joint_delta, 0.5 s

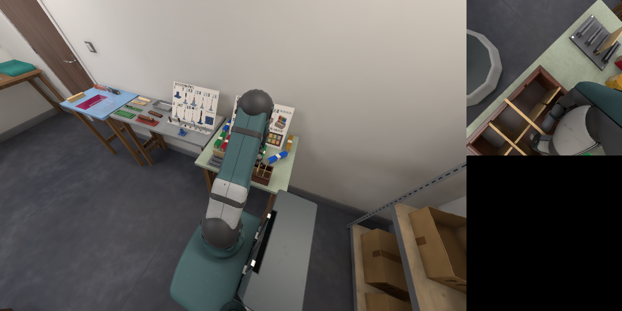R joints 85 44 102 35 -88, 70 -471 103, -60 -2 -80, 80 6 -60, 0, tips 21 45 120, 19 55 106, 6 43 74. Torso joints 708. Base. Head -64 50. Camera -26 105 855, 28 -58 -77, -90 -44 0

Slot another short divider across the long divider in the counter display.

R500552483467500500t505509496i500499501m500500500 B500500500
